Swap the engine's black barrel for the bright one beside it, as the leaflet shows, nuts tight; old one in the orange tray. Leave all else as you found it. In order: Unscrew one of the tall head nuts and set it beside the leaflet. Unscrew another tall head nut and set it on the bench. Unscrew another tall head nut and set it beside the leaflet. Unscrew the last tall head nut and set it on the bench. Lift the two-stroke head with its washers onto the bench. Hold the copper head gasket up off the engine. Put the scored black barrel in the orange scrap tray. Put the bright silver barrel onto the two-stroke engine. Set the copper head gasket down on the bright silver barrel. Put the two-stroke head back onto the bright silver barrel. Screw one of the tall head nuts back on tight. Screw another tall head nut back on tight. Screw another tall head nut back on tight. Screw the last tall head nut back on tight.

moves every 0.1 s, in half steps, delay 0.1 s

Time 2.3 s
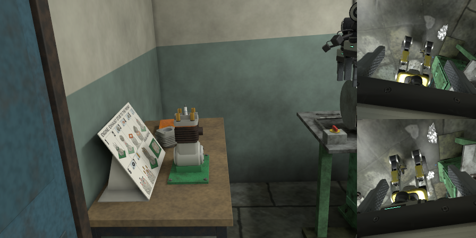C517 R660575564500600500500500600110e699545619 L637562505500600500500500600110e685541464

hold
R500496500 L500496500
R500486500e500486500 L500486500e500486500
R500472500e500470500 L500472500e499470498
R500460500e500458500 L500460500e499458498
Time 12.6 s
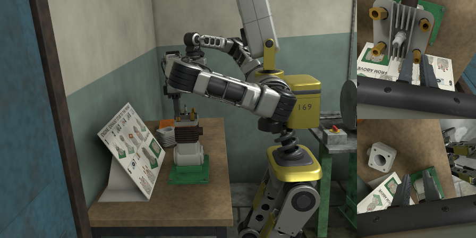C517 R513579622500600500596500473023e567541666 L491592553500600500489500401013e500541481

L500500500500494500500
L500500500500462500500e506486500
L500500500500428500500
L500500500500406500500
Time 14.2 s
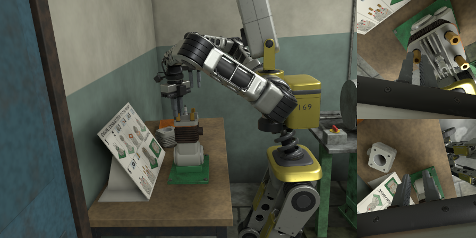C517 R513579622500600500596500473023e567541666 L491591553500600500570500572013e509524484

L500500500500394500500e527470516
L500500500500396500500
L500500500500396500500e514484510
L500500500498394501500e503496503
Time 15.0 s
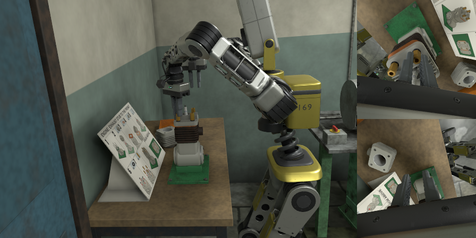C517 R513579622500600500596500473023e567541666 L491591553500600500430500571013e516517488

L500500500500426500510
L500500500500456500500
hold
hold
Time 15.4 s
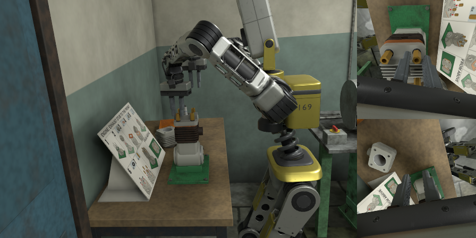C517 R513579622500600500596500473023e567541666 L491591553500600500406500534023e516517488

hold
hold
L499500498500540500500
L499500498500582500500
L500500500500606500500e476528485
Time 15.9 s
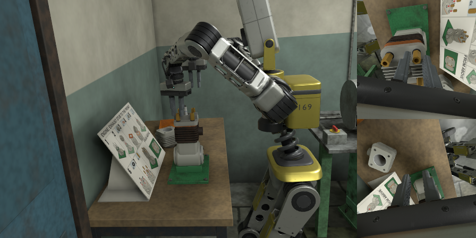C517 R513579622500600500596500473023e567541666 L491591553500600500414500552023e515517487

L500500500500612500500
L500500500500614500500e477528489
L500500500499614498500
L500500500500614500500
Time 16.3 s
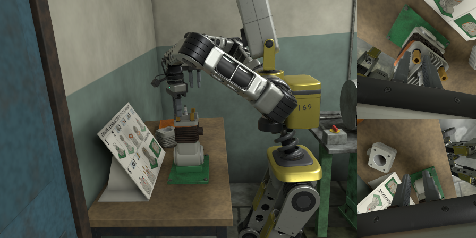C517 R513579622500600500596500473023e567541666 L491591553500600500479500598023e510524484

L500500500500614500500e480528492
L500500500500614500500
L500500500500614500500e486524496
L500502500500614500500
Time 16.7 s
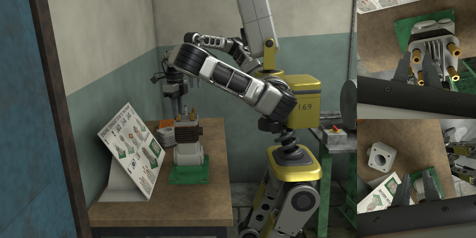C517 R513579622500600500596500473023e567541666 L491591553500600500558500581023e506530482

L500500500500614500500
L500500500500614500500e487526498
L500500500500614500500
L500500500500614500500e489522499
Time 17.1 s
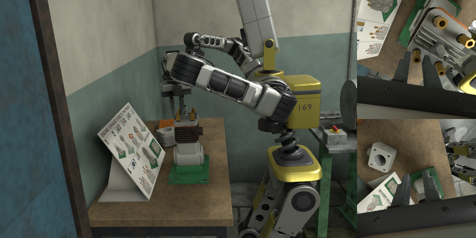C517 R513579622500600500596500473023e567541666 L491591553500600500599500511023e503536481

L500500500500614500500
L500500500500614500500
L500502500500614500500e492520501
L500500500500614500500
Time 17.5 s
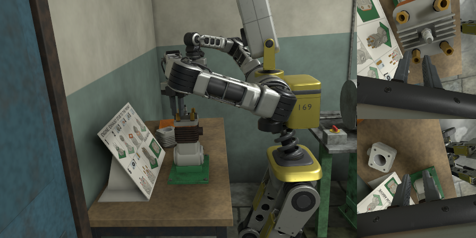C517 R513579622500600500596500473023e567541666 L491591553500600500575500434023e500541481

L500500500500614500500
L500500500500614500500e492520503
L498500501500614500500
L500500500500616500500e495516504
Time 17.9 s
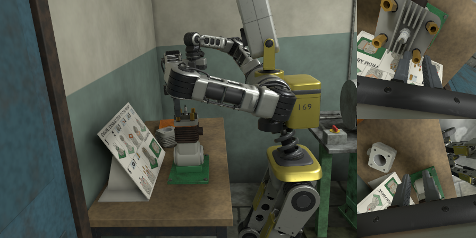C517 R513579622500600500596500473023e568541666 L491591553500600500501500400023e498546481

L500500500500612500500
L500500500500596500500
L500500500500576500500
L500502500500544500500e500502500
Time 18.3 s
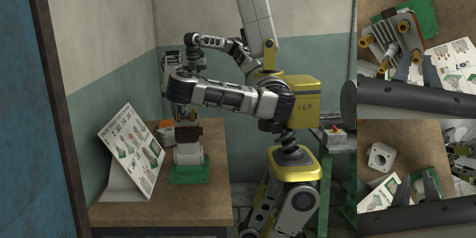C517 R513579622500600500596500473023e567541666 L491591553500600500432500426023e497549482

L501500502500516500500
hold
L500500500500500500483
hold
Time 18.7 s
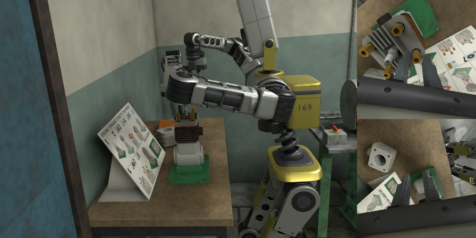C517 R513579622500600500596500473023e567541665 L491591553500600499423500436021e497550482

hold
hold
L499500498500492500500
L499500498500458500500
L499500498500422500500
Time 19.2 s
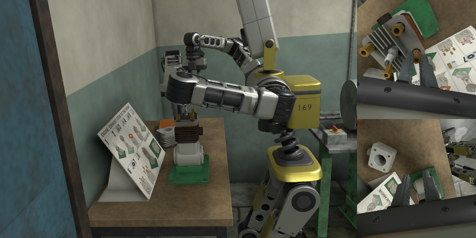C517 R513579622500600500596500473023e567541665 L491591553500600500425500434013e497550482

L499500498500398500500e505482496
L500500500500390500500
L500500500500386500500
L500500500500386500500e508478497
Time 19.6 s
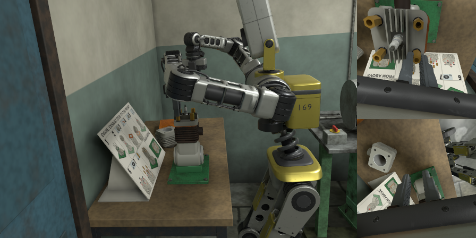C517 R513579622500600500596500473023e567541666 L491591553500600500492500400013e498546482

L500500500500386500500
L500500500500386500500
L500500500498384501500e509476501
L500500500498384501500
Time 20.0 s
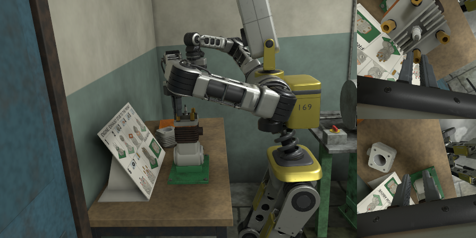C517 R513579622500600500596500473023e567541666 L491591553500600500569500427013e500541481

L500500500500386500500e511474501
L500500500500386500500
L500500500500386500500
L500500500500386500500e513474502
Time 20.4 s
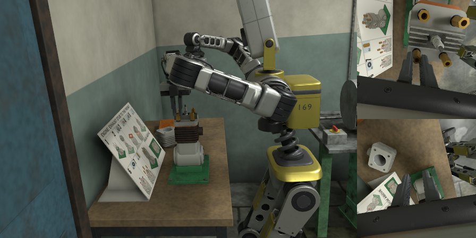C517 R513579622500600500596500473023e567541666 L491591553500600500600500492013e502538481

L500500500500386500500
L500500500500386500500e516470505
L500500500500386500500
L500500500500386500500
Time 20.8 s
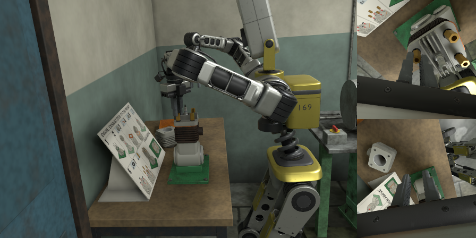C517 R513579622500600500596500473023e567541666 L491591553500600500565500576013e505531482

L500500500500386500500e518470509
L500500500500386500500
L500500500500384500500e521468512
L500500500499386498500
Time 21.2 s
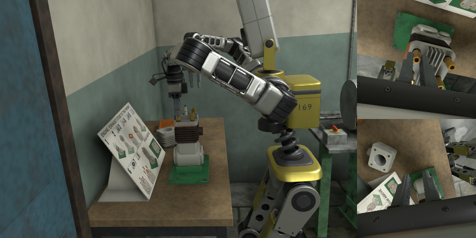C517 R513579622500600500596500473023e567541666 L491591553500600500497500600013e508526483

L500500500497386499500e524468515
L500500500498388501500
L499500498498402501500
L499500498500424500510e521478512
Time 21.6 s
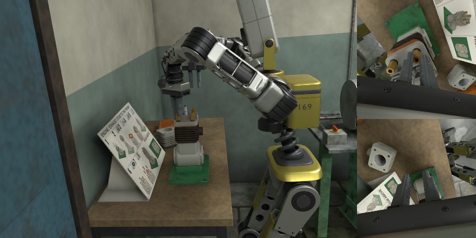C517 R513579622500600500596500473023e567541666 L491591553500600500424500565013e513520486

L499500498500456500500
hold
hold
hold
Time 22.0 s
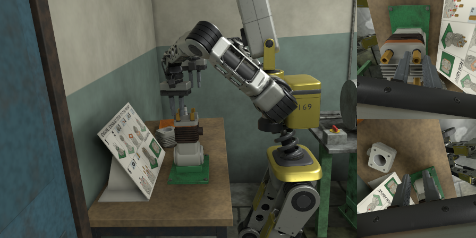C517 R513579622500600500596500473023e567541666 L491591553500600500406500534023e516517487

L501500502
hold
hold
hold
L500500500500540500500
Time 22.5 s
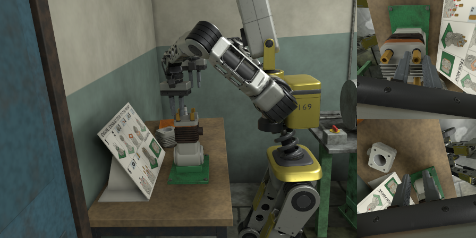C517 R513579622500600500596500473023e567541666 L491591553500600500406500534023e516517488

L500500500500582500500
L499500498500604500500e476528485
L499500498500610500500
L500500500500614500500e477530489
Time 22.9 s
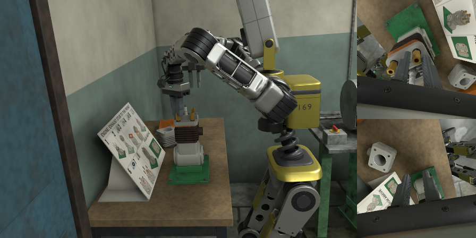C517 R513579622500600500596500473023e567541666 L491591553500600500440500580023e512521485

L500500500500616500500
L500500500500614500500e480528492
L500502500500614500500
L500500500500614500500e484528495
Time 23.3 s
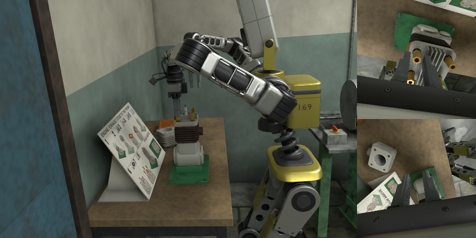C517 R513579622500600500596500473023e567541666 L491591553500600500520500598023e507527483

L500500500500614500500
L500500500500614500500e486524496
L500500500500614500500
L500500500500614500500
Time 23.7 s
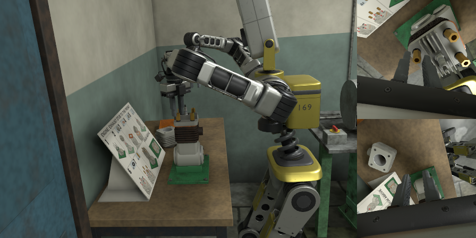C517 R513579622500600500596500473023e567541666 L491591553500600500591500541023e503535481

L500502500500614500500e487526500
L500500500500614500500
L500500500500614500500e491520503
L500500500500614500500
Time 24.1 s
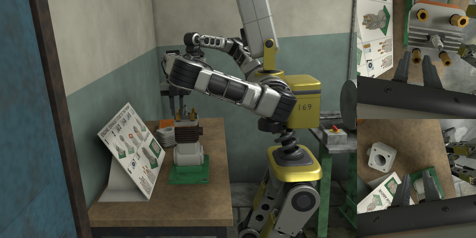C517 R513579622500600500596500473023e567541666 L491591553500600500595500470023e501539481

L500500500500614500500
L500500500500616500500e492520503
L498500501500616500500
L500500500500614500500
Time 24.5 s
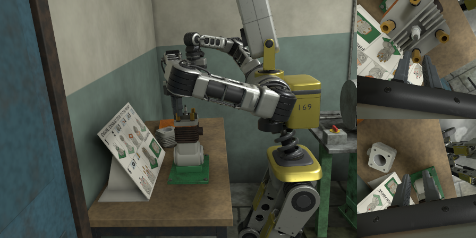C517 R513579622500600500596500473023e567541666 L491591553500600500541500409023e499544481

L500500500500614500500e494516502
L500502500500614500500
L500500500500612500500
L500502500500596500500e496514501
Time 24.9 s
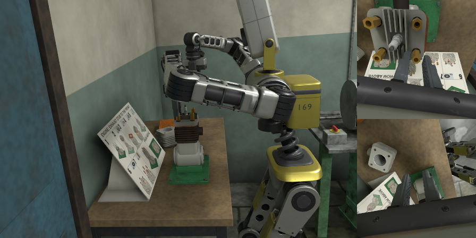C517 R513579622500600500596500473023e567541666 L491591553500600500460500408023e498548482

L500500500500576500500
L500500500500544500500
hold
L500500500500502500500
